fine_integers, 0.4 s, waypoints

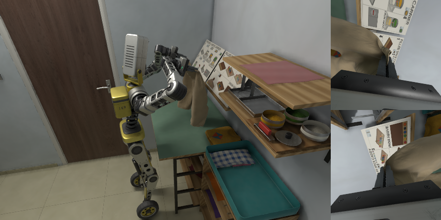R 431 -145 1386, 94 -5 -34, -34 2 -94, 4. L 472 129 1387, 91 -24 -34, 33 -8 94, 3. Base. Camera -101 -1217 1826, 24 81 -53, 95 -31 -5
43120,-14501,138584,-14308,15023,-10542,358,47200,12920,138659,15951,12351,8674,348,0,0,0

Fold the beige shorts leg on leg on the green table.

43096,-14509,138619,-14289,15010,-10555,510,47172,12920,138701,15939,12334,8687,495,-7,-1,1
